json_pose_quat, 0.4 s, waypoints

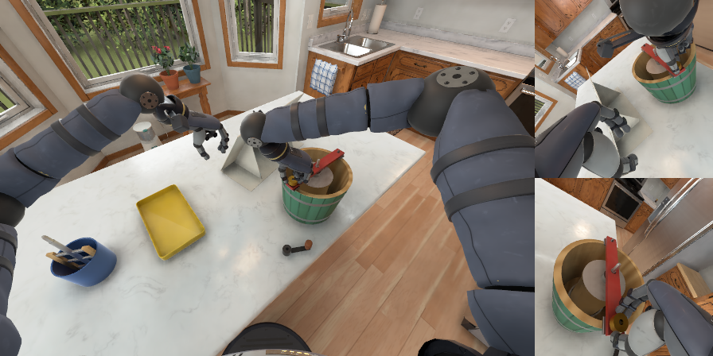R 518 -96 224, 0 0 -100, 16 -99 0, 26, tips 15 24 124, 24 65 126, 7 65 126, -10 40 66, -21 39 59. L 569 133 293, 0 0 -100, -64 77 0, 34, tips 15 -23 124, 23 -71 126, 6 -71 126, -10 -40 67, -22 -39 60. Base. Head -2 48. Camera 129 -3 662, 67 -2 -74, -4 -100 0
{"right": {"position": [0.518, -0.096, 0.224], "rotation": [0.002, 0.997, 0.081, -0.002], "gripper": 0.026, "thumb": [0.015, 0.024, 0.124], "index": [0.024, 0.065, 0.126], "middle": [0.007, 0.065, 0.126], "ring": [-0.010, 0.040, 0.066], "little": [-0.021, 0.039, 0.059]}, "left": {"position": [0.569, 0.133, 0.293], "rotation": [0.001, -0.341, 0.940, 0.001], "gripper": 0.034, "thumb": [0.015, -0.023, 0.124], "index": [0.023, -0.071, 0.126], "middle": [0.006, -0.071, 0.126], "ring": [-0.010, -0.040, 0.067], "little": [-0.022, -0.039, 0.060]}, "base": [0.000, 0.000, 0.000], "head": [-0.037, 0.837]}

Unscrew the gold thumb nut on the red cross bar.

{"right": {"position": [0.518, -0.095, 0.223], "rotation": [0.002, 0.974, 0.226, -0.002], "gripper": 0.008, "thumb": [0.016, 0.042, 0.120], "index": [0.023, 0.058, 0.124], "middle": [0.006, 0.059, 0.123], "ring": [-0.010, 0.040, 0.063], "little": [-0.020, 0.039, 0.056]}, "left": {"position": [0.569, 0.134, 0.294], "rotation": [0.000, -0.343, 0.939, 0.001], "thumb": [0.015, -0.022, 0.124], "index": [0.023, -0.072, 0.126], "middle": [0.006, -0.072, 0.125], "ring": [-0.010, -0.040, 0.066], "little": [-0.021, -0.039, 0.059]}, "head": [-0.040, 0.836]}
